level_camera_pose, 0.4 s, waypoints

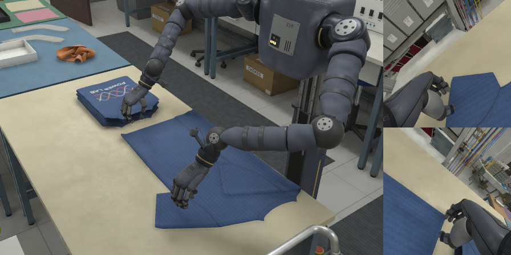R -226 900 1487, -1 100 -1, -83 -1 -56, 30, tips 15 24 124, 21 69 125, 4 70 125, -12 69 121, -28 71 109. L -17 900 1002, -1 100 0, 83 1 56, 30, tips 15 -24 124, 21 -69 125, 4 -70 125, -13 -70 122, -28 -72 109. Base. Camera 1783, 0 54 84, 100 0 0
R443725622499600499417499444030t500500500i500500500m500500500r500500500l500500500 L496725500499600500583501556030t500500500i500500500m500500500r500500500l500500500 B500500500

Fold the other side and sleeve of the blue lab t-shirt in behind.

R433732615500600500417500444030m500501500 L481732494500600500583500556030m500499500
